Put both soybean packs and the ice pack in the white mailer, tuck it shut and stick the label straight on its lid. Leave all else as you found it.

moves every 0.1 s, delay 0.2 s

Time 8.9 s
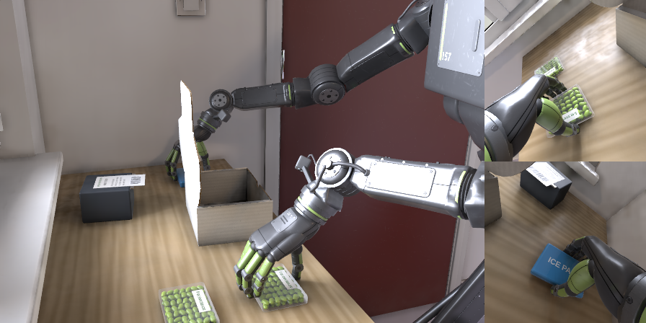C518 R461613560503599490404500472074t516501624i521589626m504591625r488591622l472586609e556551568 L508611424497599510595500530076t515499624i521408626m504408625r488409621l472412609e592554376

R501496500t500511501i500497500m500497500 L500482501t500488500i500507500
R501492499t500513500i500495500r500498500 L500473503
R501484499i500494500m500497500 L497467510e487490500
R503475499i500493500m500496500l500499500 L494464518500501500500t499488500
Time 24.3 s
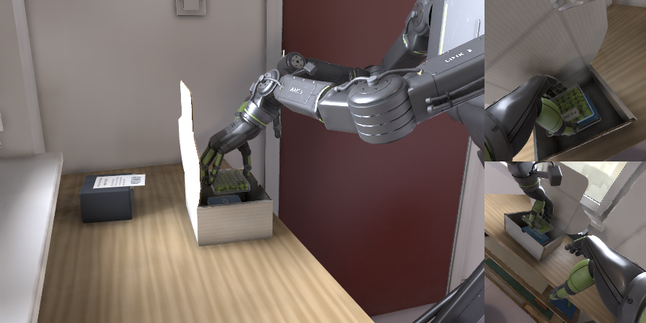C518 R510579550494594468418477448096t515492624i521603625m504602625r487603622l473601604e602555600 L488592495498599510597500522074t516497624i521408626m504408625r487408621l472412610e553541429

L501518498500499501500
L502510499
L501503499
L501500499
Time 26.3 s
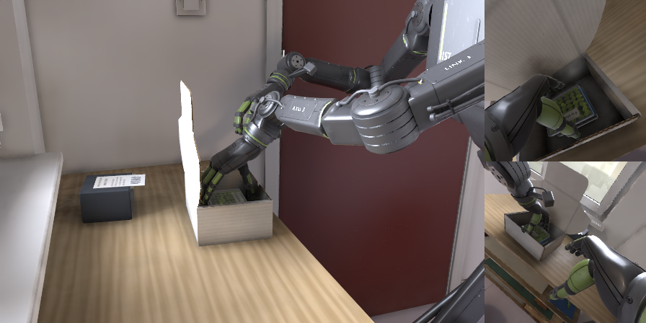C518 R510579550494594468418477448096t515492624i521603625m504602625r487603622l473601604e602555600 L488599495497599510597500523096t515509624i521398625m504398626r488397621l472398603e554543430

L507463497499502502500
L512456496498503506500
L518454494497504509500e494484481
L522454493496506511500e494481480
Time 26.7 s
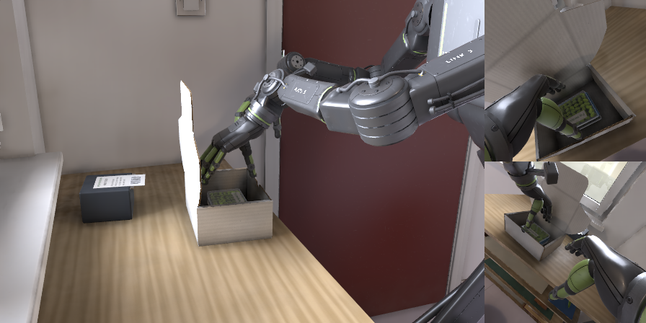C518 R510579550494594468418477448096t515492624i521603625m504602625r487603622l473601604e602555600 L490584494493599508598505520096t515509624i521398625m504398626r488397621l472398604e552538425

L522454493495508513500
L519453494495508514500
R501499499 L514456496495507514500
L509460497495507512500
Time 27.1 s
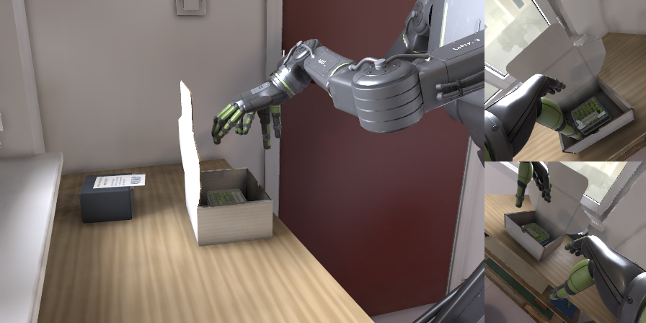C518 R510579550494594468418477448096t515492624i521603625m504602625r487603622l473601604e602555600 L499563491474597503596525509096t515509624i521398625m504398626r488397621l472398604e550531416

L506467499496506509500e496482495
L503477499498503506500e497486497
L502488499499502504500
hold
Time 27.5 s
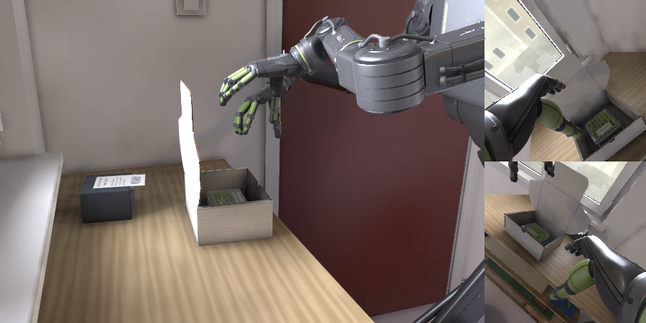C518 R510579550494594468418477448096t515492624i521603625m504602625r487603622l473601604e602555600 L501549491460592501592540500096t515509624i521398625m504398626r488397621l472398604e549523414

hold
hold
Lt517492502i501492497m500496500
L502498499t547463496i502479490m500483498r499492498l499498499
Lt557434478i505464477m500465489r498479493l496494496
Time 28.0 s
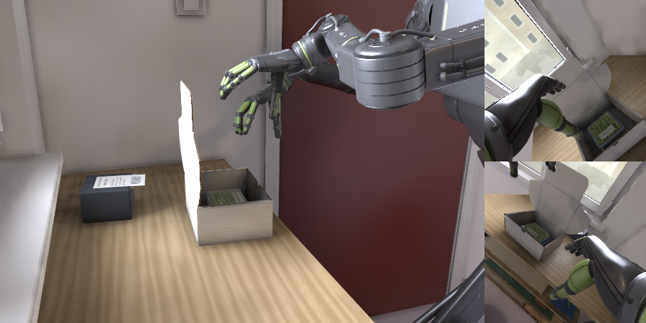C518 R510579550494594468418477448096t515492624i521603625m504602625r487603622l473601604e602555600 L501548491459591501591541499096t520507625i521397625m504397626r488397621l472398604e549523413

L501499499t535416459i505467476m500458479r497472488l492487491
Lt496423455m500470481r496473484l490482484
Lt480451468i501494494r497480484
Lt482480488i501497496m500495495r498488489l496493492
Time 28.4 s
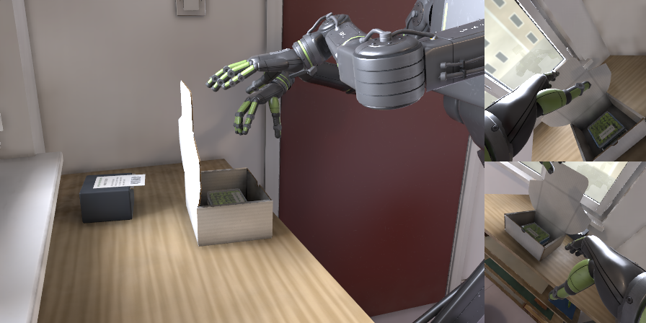C518 R510579550494594468418477448096t515492624i521603625m504602625r487603622l473601604e602555600 L501548491459591501591541499047t576418586i526359601m504352607r484367609l465386595e549523413

Lt490494499i500497496r499494494l498497496
Li500498497l499497497
Rt515506502i501507497m500503500r500501500 Li500497496
Rt546535497i502521490m500513498r499508498l498503498 Lt499499500
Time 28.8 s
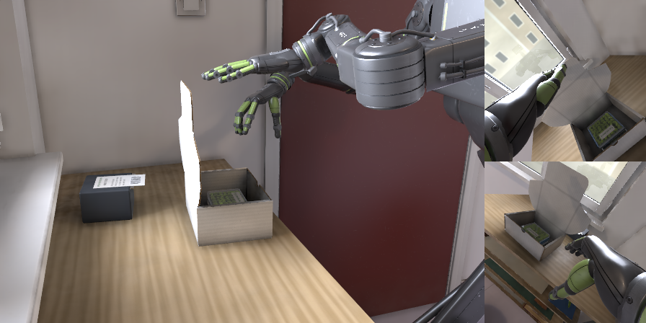C518 R510579550494594468418477448096t515492624i521603625m504602625r487603622l473601604e602555600 L501548491459591501591541499029t557397575i526358599m504347602r482355598l461381590e549523413

Rt558565480i504533479m500531492r498517494l496506497 Lr500500499l500500499
Rt537584460i505530478m500539484r496534482l491516488
Rt497578455i503517485m501529485r497529483l490518485 Li500498498r500500499
Rm501515489r498516489l492515485 Li501497496l499496495
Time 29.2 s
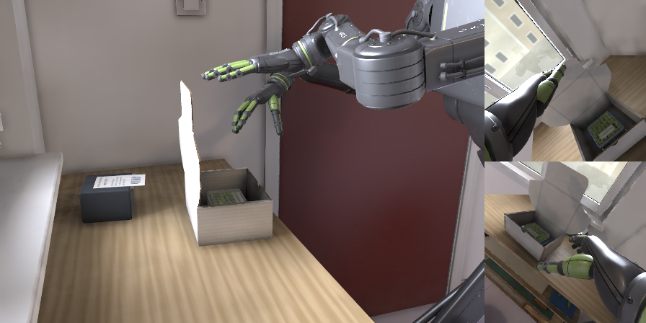C518 R510579550494594468418477448066t577553606i525635606m504634617r485623614l468607601e602555600 L501548491459591501591541499029t556396575i526358599m504347602r482355597l461381590e549523413

Rt482522487i501503496m500509492r499509491 Li501498497l499496495
Rt489507497i501503496m500506494 Lr500500501
R501499498t494503499 Li500501501
R498500492499499501500i500501499l499503496 L497499499500500501500
